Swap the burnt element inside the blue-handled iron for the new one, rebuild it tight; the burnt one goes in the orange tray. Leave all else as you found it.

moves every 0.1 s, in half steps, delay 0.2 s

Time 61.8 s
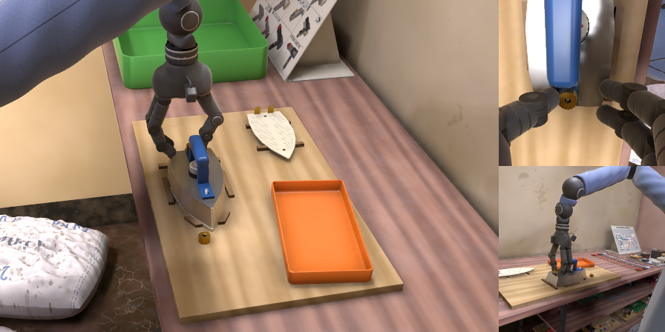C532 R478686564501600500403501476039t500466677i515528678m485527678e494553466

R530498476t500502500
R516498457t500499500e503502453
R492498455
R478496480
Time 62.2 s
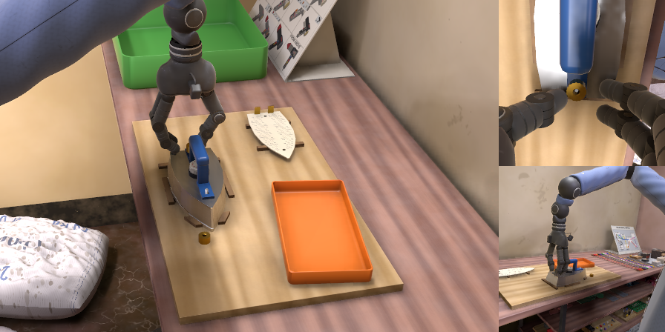C532 R481686564500600500403500475032t500473677i515528678m485527678e495554464

R479496511t500499500
R482498533
R486498540
R489498538t500506499
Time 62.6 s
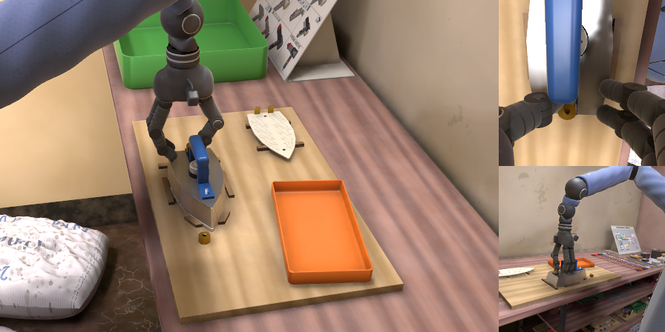C532 R479686559501600500403501476036t500469677i515528678m485527678e494553461

R495498528t500508498
R514498501t500507498e501504496
R530498476t500502500e504504468
R518498457t500499501e503504453
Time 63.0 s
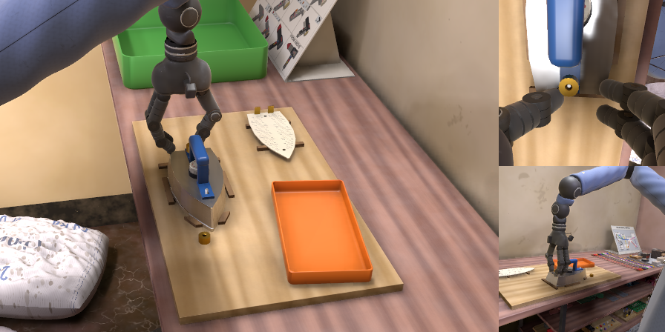C532 R478686566500600500403500476033t500472676i515528678m485527678e494553467

R494498455
R478498480
R476496513t500499500
R482498533
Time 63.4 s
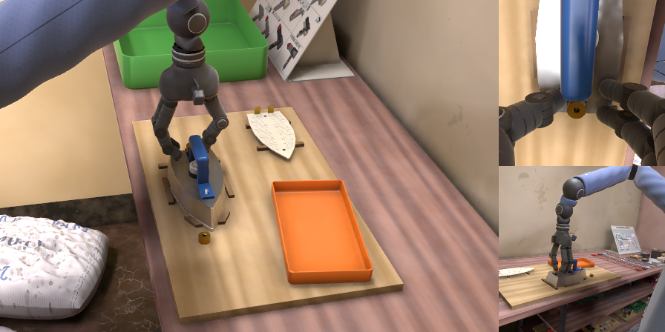C532 R481686558500600500403500475033t500472677i515528678m485527678e494553460

R486498540t500502499
R489498537t500506498
R495498528t500507498
R514498503t500506498e503502497
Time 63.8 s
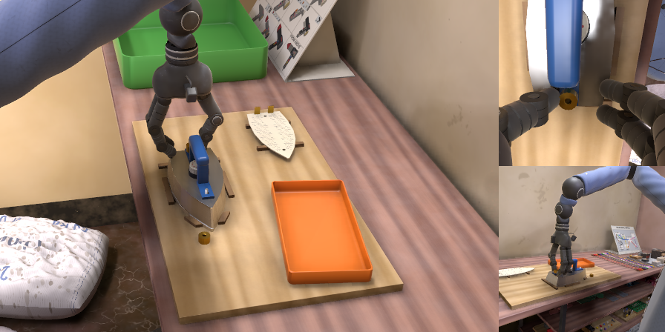C532 R479686563501600500403501476039t500466678i515528678m485527678e494553464

R530498476t500502500e503504470
R518498457t500500501e503504451
R492498455t500499501e502504455
R478498480t500499500e500500484
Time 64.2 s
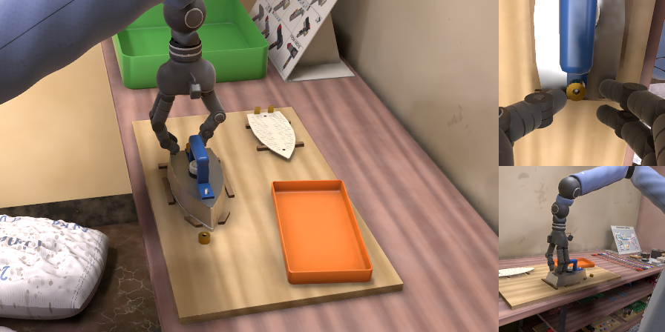C532 R482686562500600500403500476032t500472676i515528678m485527678e494553462

R478496513t500499500
R482498533
R485498538
R487498536t500506499
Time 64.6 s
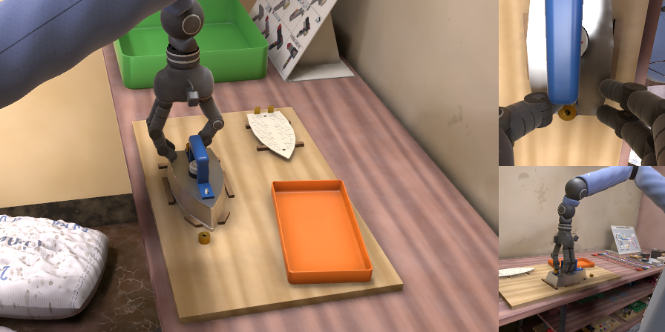C532 R479686559501600500403501476035t500469677i515528678m485527678e494553461

R495498530t500508498
R516498504t500507498
R530498476t500503499
R518498457t500499500e503502453
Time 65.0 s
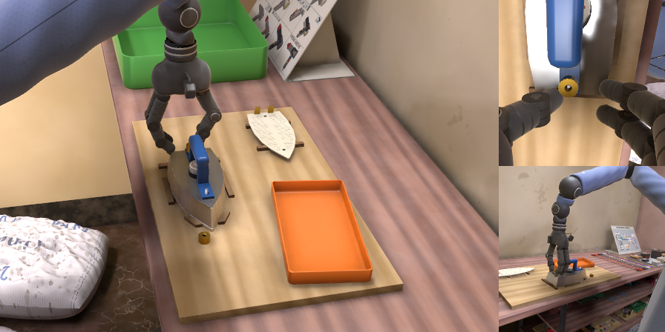C532 R478686566501600500403500475033t500471676i515528678m485527678e494553467

R492498455t500498501e498498456
R477496482e499498485
R479496511e501500513
R482498533e501500531
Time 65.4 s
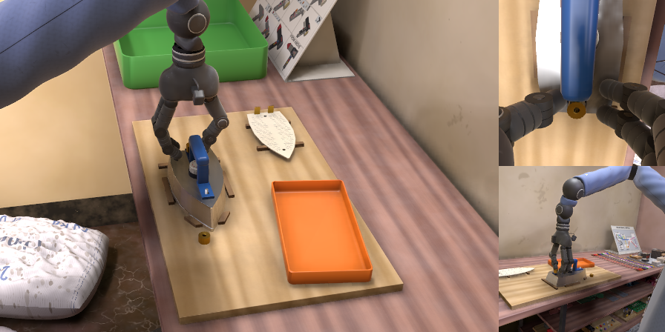C532 R481686558500600500403500476033t500471676i515528678m485527678e494553459

R485500538
R489498537t500506499
R495498530t500508498
R516498504t500507498
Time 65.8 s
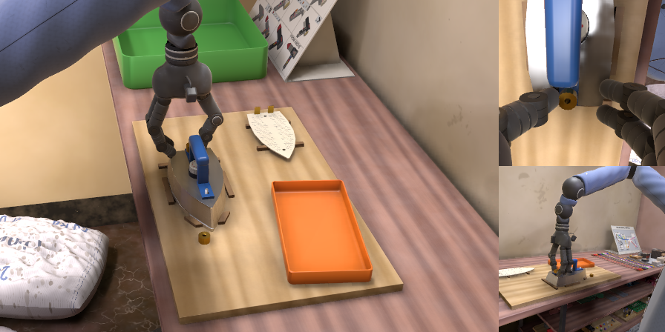C532 R478686563501600500403501476039t500465678i515528678m485527678e494553466

R530498476t500502499
R518498457t500499500
R492498455e500498457
R478498480
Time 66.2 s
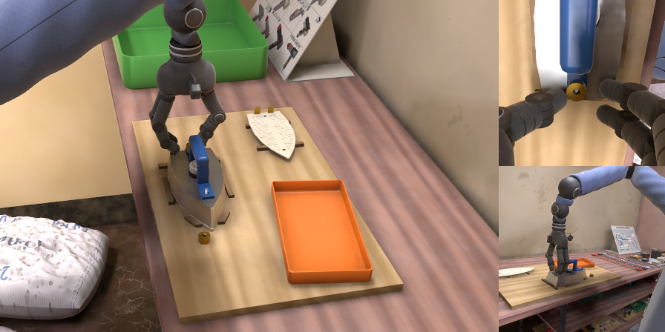C532 R482686562500600500403500476032t500473676i515528678m485527678e495554462

R478496513
R482498533
R485498538
R487498536
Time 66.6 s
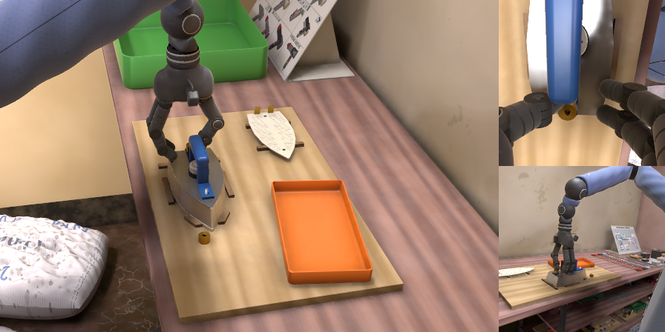C532 R479686560501600500403501476038t500467677i515528678m485527678e494553463

R495498530t500507499
R516498504t500507499
R530498476t500503500e504504468
R519498455t500499500
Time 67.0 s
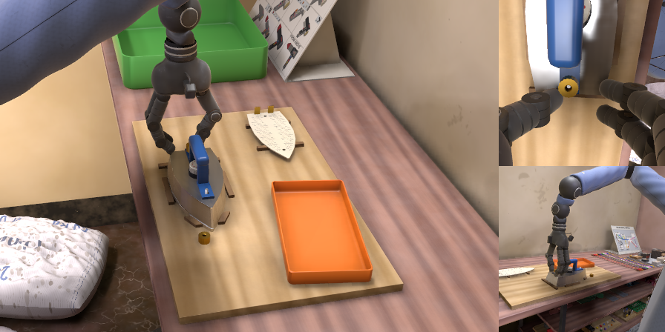C532 R478686566501600500403500476035t500470677i515528678m485527678e494553468

R492498455
R478498480
R478496513
R482498533
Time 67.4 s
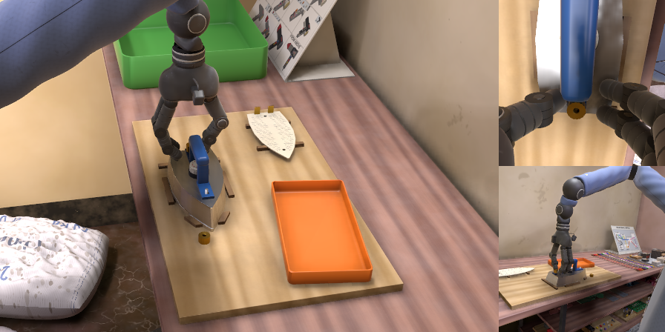C532 R481687558500600500403500475033t500471677i515528678m485527678e494553460

R487498538t500502500
R489498537t500506499e498500533
R495498530t500508499
R514496503t500507499
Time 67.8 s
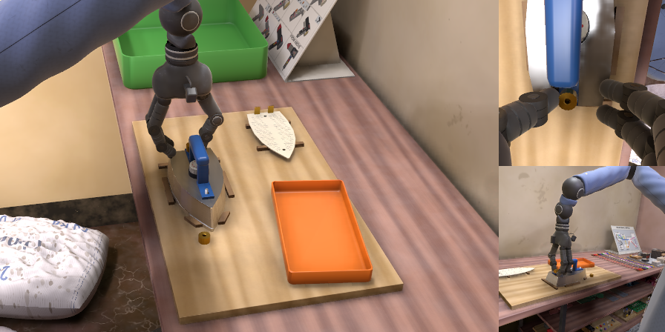C532 R479686563501600500403501476040t500465678i515528678m485527678e494553464

R531498481t500502500
R528498478t500499500
hold
hold
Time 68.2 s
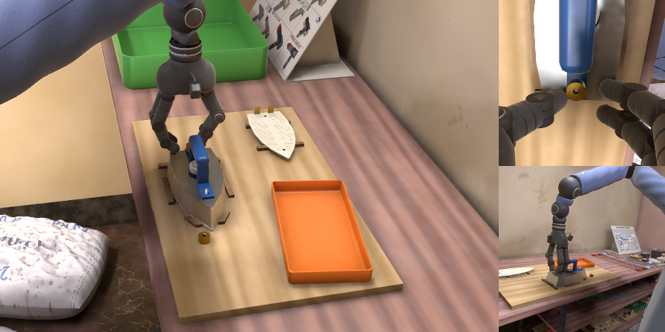C532 R481686564500600500403500475032t500473677i515528678m485527678e494553465

Rt500499500
hold
R498498500
hold
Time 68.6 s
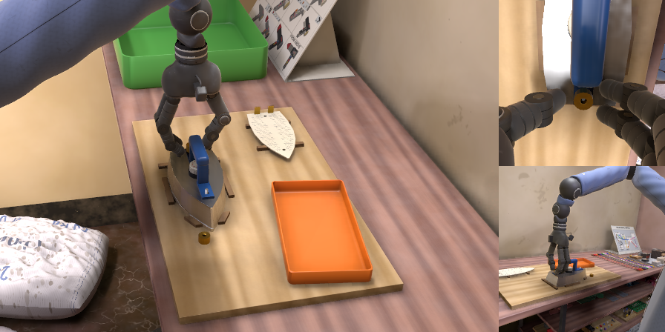C532 R483686563500600500403500475034t500471677i515528678m485527678e494554464

R498498500
hold
hold
R489498479
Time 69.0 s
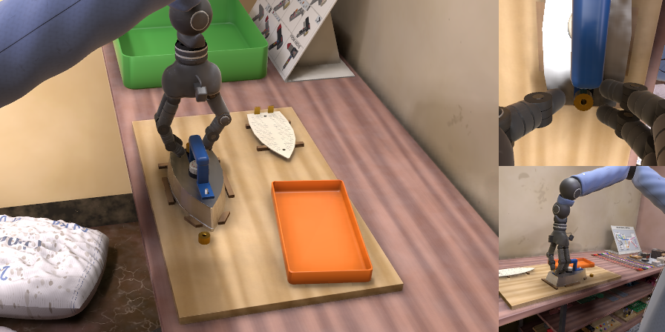C532 R483686563500600500403500475034t500471677i515528678m485527678e494554463

R480498462
R477496476
R479496509e499496512
R482498533e498496533
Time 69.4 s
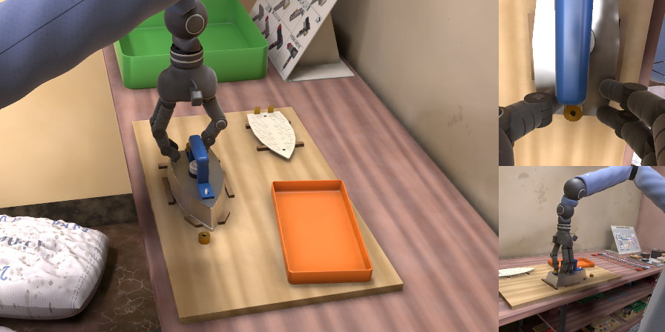C532 R481686558500600500403500476034t500471677i515528678m485527678e494554460

R486498540e500500535
R487498538t500505499
R495498528t500507498
R516498502t500507498
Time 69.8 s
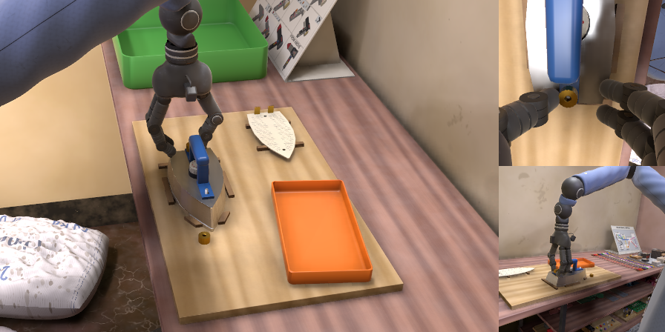C532 R478686563501600500403501476039t500466678i515528678m485527678e494553464

R530498476t500503499
R516498457t500500501
R492498455e500500455
R478498480t500499501e498496483
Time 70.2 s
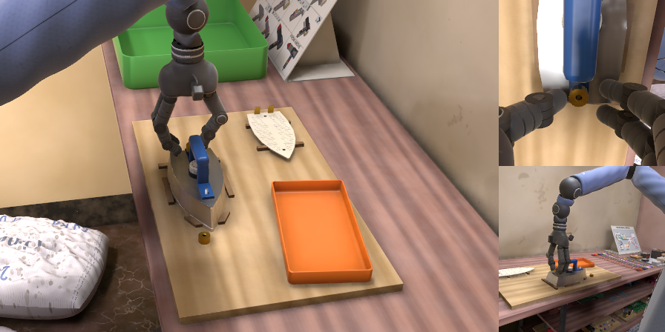C532 R482686562500600500403500476032t500473676i515528678m485527678e494553464

R478496513t500499500
R482498533
R487498538
R489498537t500506499
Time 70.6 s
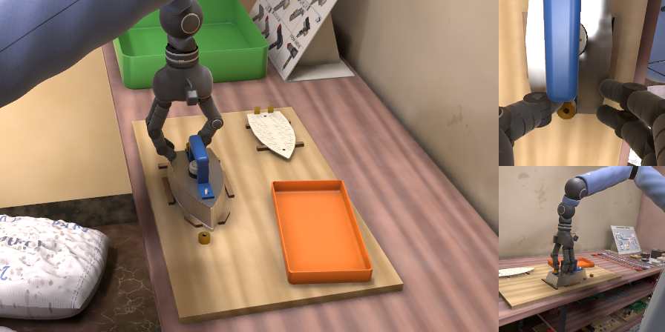C532 R479686559501600500403501476037t500467678i515528678m485527678e494553461

R495498530t500508498
R514498503t500507498
R530498476t500503499e504504468
R518498457t500499500
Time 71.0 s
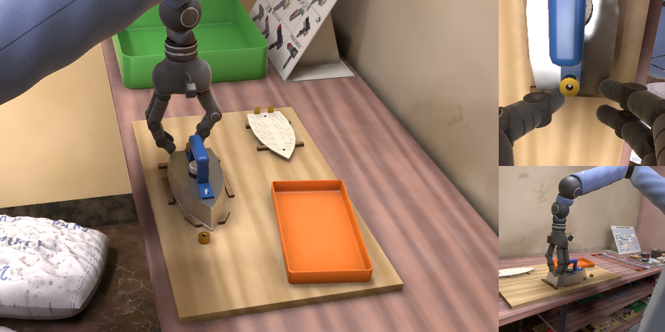C532 R478686566501600500403500475034t500471677i515528678m485527678e494553467

R492496455
R478496480
R479496511
R482500533
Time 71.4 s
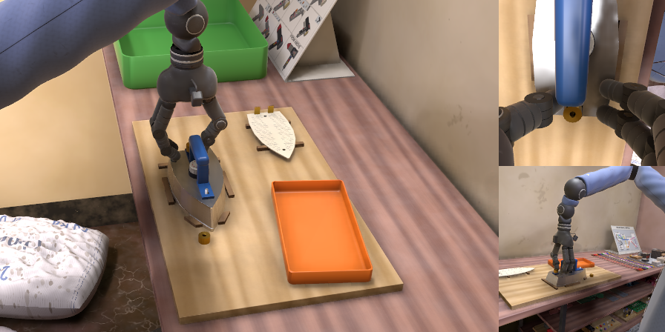C532 R481686557500600500403500476033t500472676i515528678m485527678e494553459

R487500538t500501500
R489498538t500505499
R495498530t500507499e500500525
R514498503t500507499
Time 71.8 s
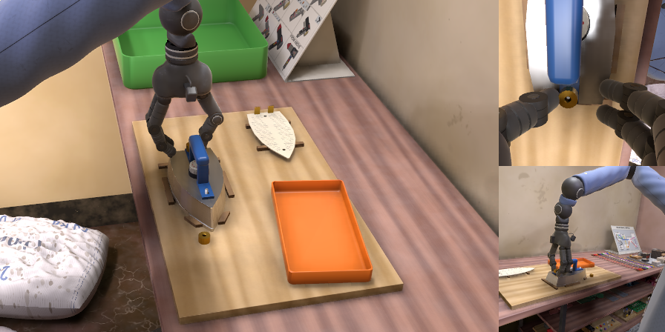C532 R479686563501600500403500476039t500466677i515528678m485527678e494553464

R530498476t500503500
R518498457t500499500
R492498455
R478496480
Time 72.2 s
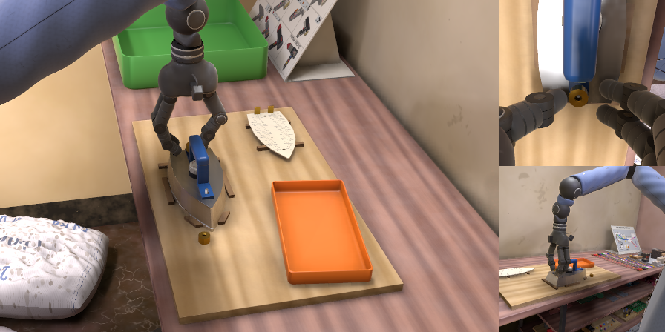C532 R482686562500600500403500476032t500473676i515528678m485527678e494553464

R478496513
R482498533e498498533
R485500538e498498534
R489498537t500506499
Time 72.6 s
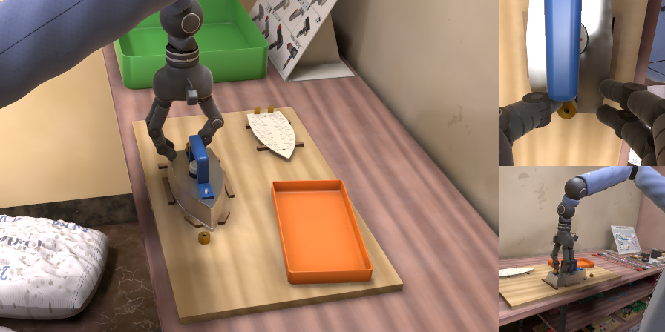C532 R479686560501600500403501476038t500467677i515528678m485527678e494553461

R495498528t500508499
R516498504t500508499
R530498476t500503500
R518498457t500499500
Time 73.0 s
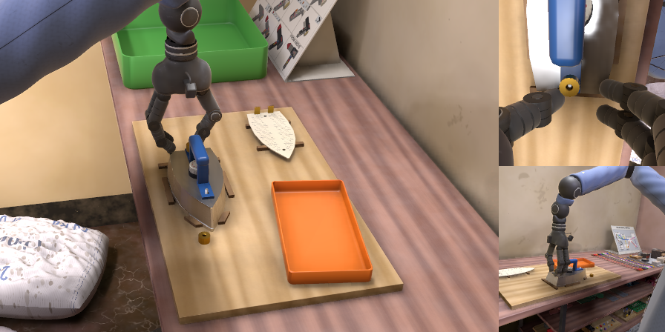C532 R479686565501600500403500476033t500472677i515528678m485527678e494553467

R492498455
R478498480e498496483
R477496511
R482496533
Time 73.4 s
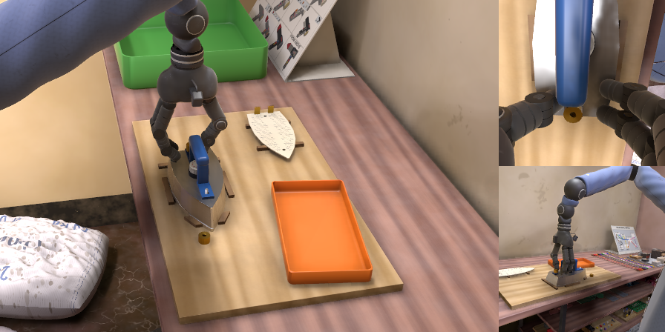C532 R481686558500600500403500476033t500472677i515528678m485527678e494554459

R487498538
R489498538t500505499
R495498530t500507498
R514498503t500507498
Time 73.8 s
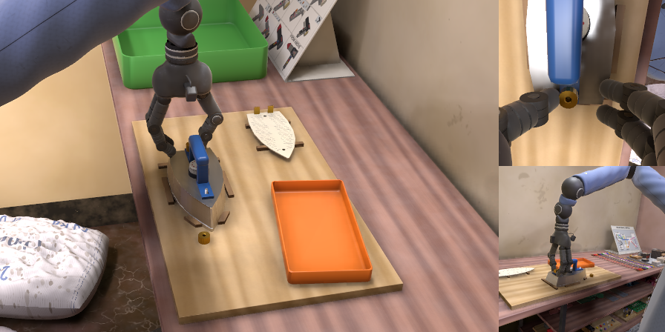C532 R478686563501600500403500476039t500466678i515528678m485527678e494553464

R530498476t500503499e506506466
R518498457t500499500e503502451
R492498455t500498501e500500455
R478498480e500500484
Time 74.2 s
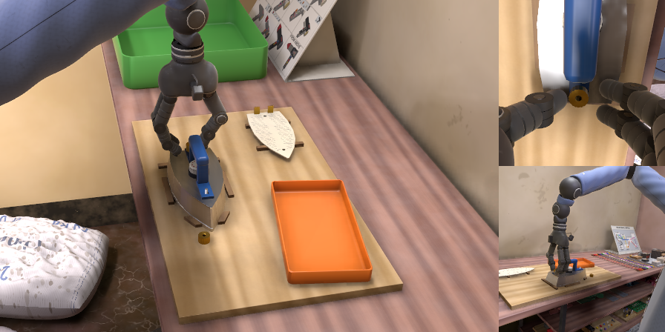C532 R482686562500600500403500476032t500473676i515528678m485527678e494553464

R479496511e501500513
R482498533e503502532
R487498538e502504533
R489498537t500505499e501504531
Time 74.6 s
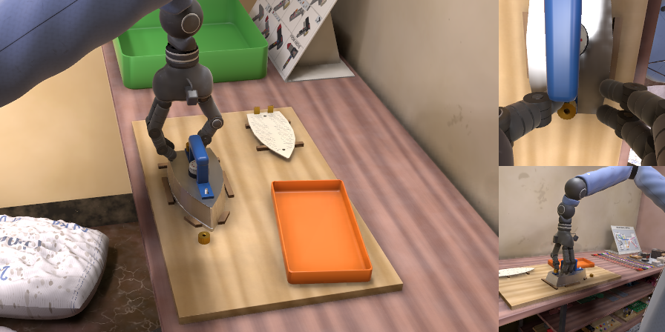C532 R479686560501600500403501476038t500466678i515528678m485527678e494552462

R495498530t500507498
R514498503t500507498
R530498476t500503499
R518498457t500499500
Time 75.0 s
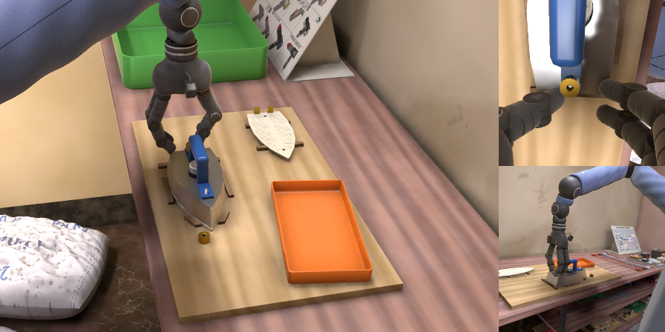C532 R479686565501600500403500476033t500472676i515528678m485527678e494553467

R492498455
R478498480e498496483
R479496511
R482498533
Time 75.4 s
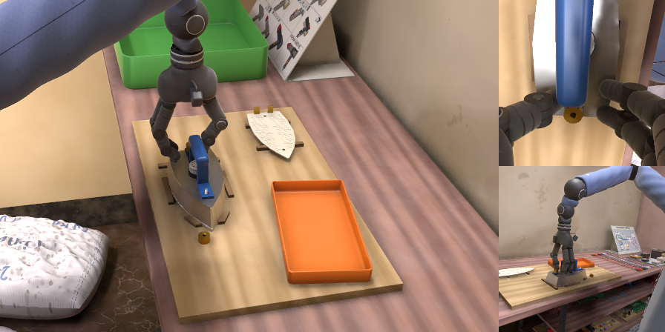C532 R480686558500600500403500475034t500471676i515528678m485527678e494553459

R487498538t500501500
R489498537
R495498530500502500500t500507499
R512498509500514500500t500506499
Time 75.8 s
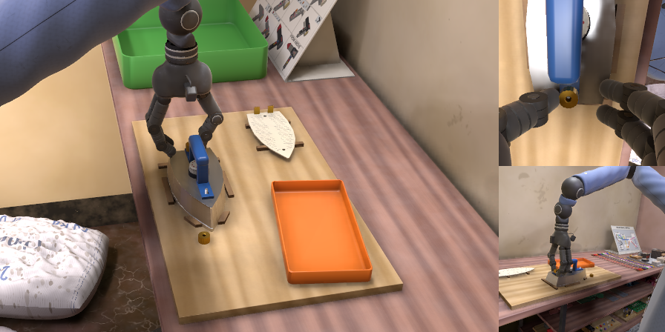C532 R478686563501600500403501476038t500466677i515528678m485527678e494553464

R527498492500526500500t500502500e509510481
R523500489502522500500e507508481
R509498496t500499500e504506491
Rt500499500
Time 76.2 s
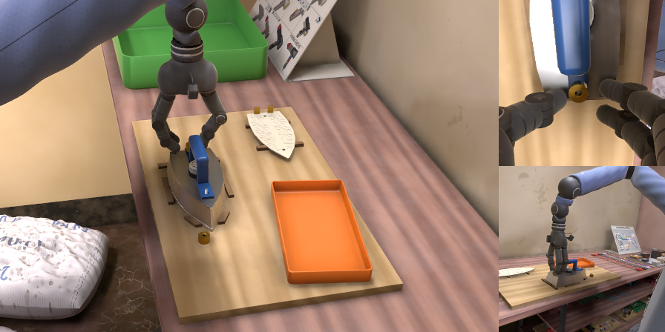C532 R482686564500600500401500488033t500472676i515528678m485527678e494554465

hold
hold
hold
Rt500505500i500496500m500494500
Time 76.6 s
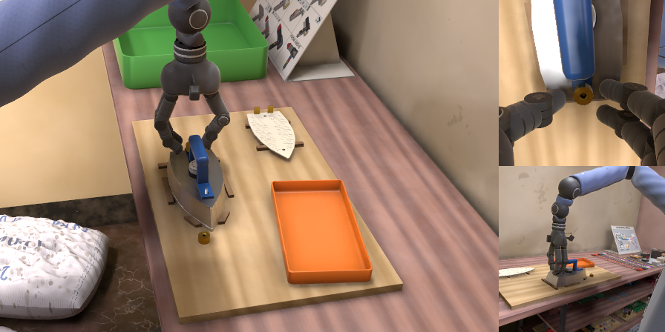C532 R482686564500600500401500489033t500471676i515528678m485527678e495554465

hold
Ri500496500
Rt500505500i500496500m500494499
Rt500505500i500496500m500494500
Ri500496500
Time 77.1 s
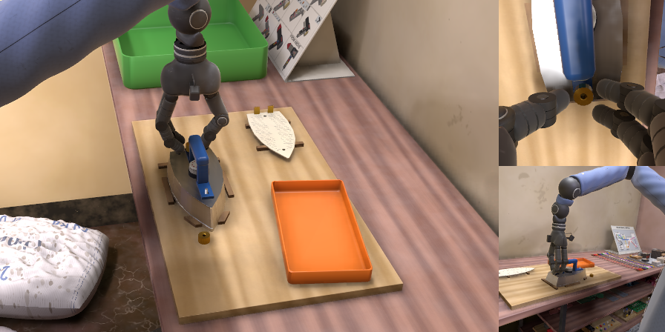C532 R482686564500600500401500489025t500476676i515524678m485522678e495554465

Rt500505500i500496500m500495500
Rt500504500i500496500m500495500
Rt500499500i500496500m500495500
Rt500499500i500501500m500495500
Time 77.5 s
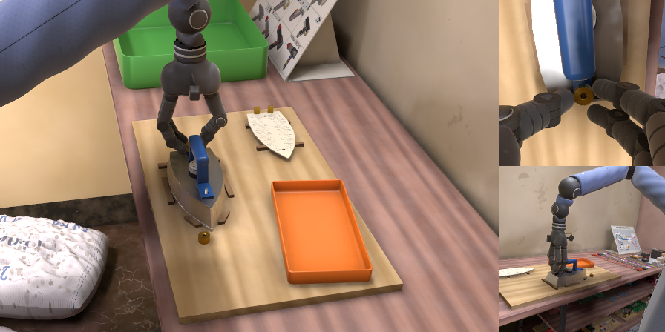C532 R482686564500600500401500489013t500481677i515519678m485516678e495554465

Rm500495500
Ri500499500m500498500
Rt500504499i500496499m500498499
Rt500508497i500493498m500497498
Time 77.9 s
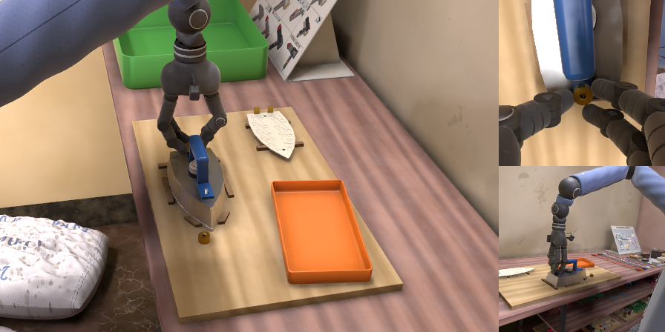C532 R482686564500600500401500489012t500480677i515520678m485510678e495554465

Rt500509496i500492497m500495497
Rt500508497
R496498501500492500500
R496496501500476500500i500492498
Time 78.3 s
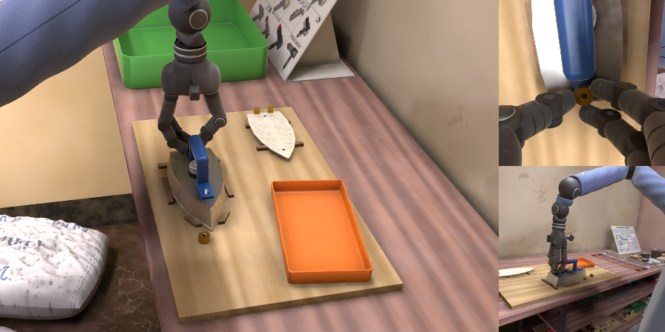C532 R482686564500600500401500489007t500483676i515518678m485507676e495554465

R494494501498464500500
R494494501498460500500
R494494501500460500500e494492501
R494494499500460500500
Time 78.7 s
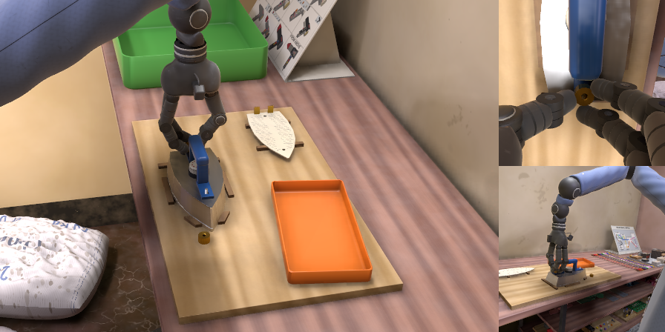C532 R482686564500600500403500475005t500483676i515518678m485505675e494553465

R494494499500460500500
R494494499500460500500
R496496499500468500500
R496496499500484500500
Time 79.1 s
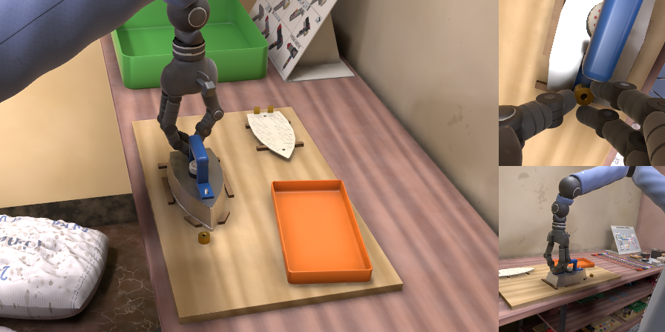C532 R482685564500600500417500445005t500483676i515518678m485505675e492551465

hold
hold
hold
hold
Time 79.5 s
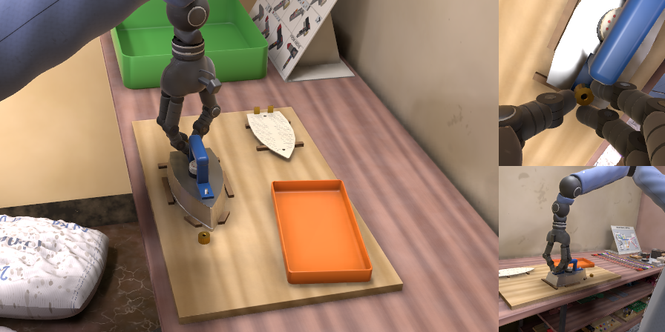C532 R481685564500600500423500436005t500484676i515518678m485505675e492550465

R498500501i500491497
hold
hold
hold
R498480501e491488496
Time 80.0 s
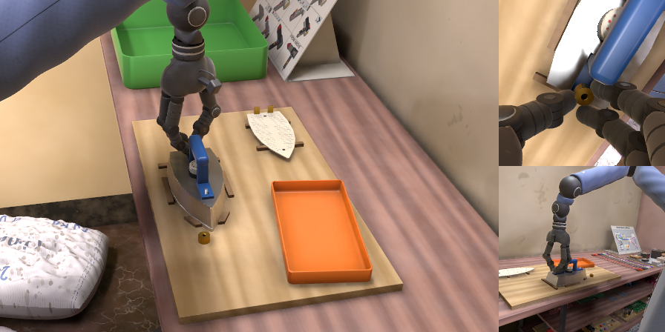C532 R481685564500600500423500436005t500484676i515518678m485505675e492550465

R498460501
R498434501
R503422503500502498500
R532444504500510500500e485482484
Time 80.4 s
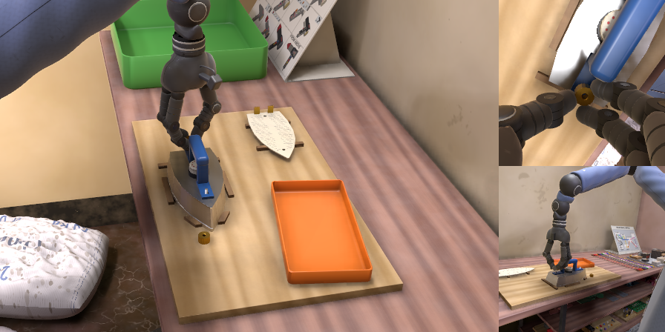C532 R481680564500600500423500436005t500484676i515518678m485505675e489546463

R562484507500518500500e505504497
R583526507498526500500e525530508
R585550506498530500500e534544512
R579562506500532500500e538552515
